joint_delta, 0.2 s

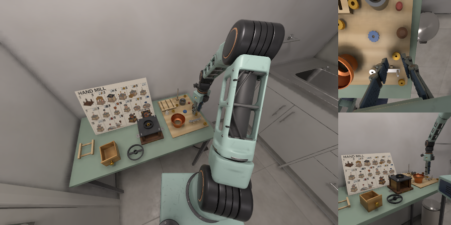R joints 12 40 5 99 -5 41 -39, 536 -66 65, 0 1 -100, 57 -82 -1, 37. Torso joints 378. Base. Camera -3 135 690, 64 0 -77, 0 -100 0

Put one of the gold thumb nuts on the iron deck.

R502511497500494483495500 B500500500
